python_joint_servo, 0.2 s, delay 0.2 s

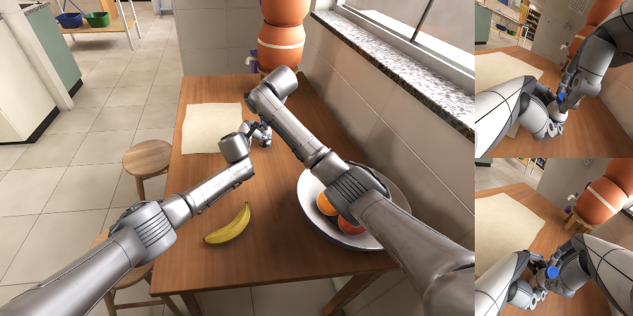R joints 53 18 -26 72 16 -82 40, 823 -181 107, 0 0 -100, 99 -13 0, 24, tips 15 29 134, 26 68 136, 6 70 136, -11 63 131. L joints 53 -1 -50 47 -7 -25 124, 824 -183 57, 30 -81 -50, -94 -35 0, 34, tips 14 -24 134, 25 -73 135, 7 -74 135, -11 -71 131. Torso joints 660. Camera 139 -9 602, 71 -7 -70, -10 -100 0
right.servo_j([0.924, 0.322, -0.455, 1.264, 0.280, -1.437, 0.698])
right.gripper.move(0.024)
right.move_thumb(0.015, 0.029, 0.134)
right.move_index(0.026, 0.068, 0.136)
right.move_middle(0.006, 0.070, 0.136)
right.move_ring(-0.011, 0.063, 0.131)
left.servo_j([0.932, -0.023, -0.870, 0.816, -0.125, -0.435, 2.170])
left.gripper.move(0.034)
left.move_thumb(0.014, -0.024, 0.134)
left.move_index(0.025, -0.073, 0.135)
left.move_middle(0.007, -0.074, 0.135)
left.move_ring(-0.011, -0.071, 0.131)
torso.move(0.660)

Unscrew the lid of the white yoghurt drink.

right.servo_j([0.922, 0.338, -0.458, 1.276, 0.320, -1.420, 0.661])
right.gripper.move(0.010)
right.move_thumb(0.017, 0.059, 0.123)
right.move_index(0.022, 0.048, 0.128)
right.move_middle(0.007, 0.059, 0.131)
left.servo_j([0.931, -0.021, -0.870, 0.817, -0.124, -0.430, 2.170])
left.gripper.move(0.019)
left.move_thumb(0.016, -0.056, 0.124)
left.move_index(0.023, -0.057, 0.130)
left.move_middle(0.006, -0.064, 0.132)
left.move_ring(-0.011, -0.067, 0.129)
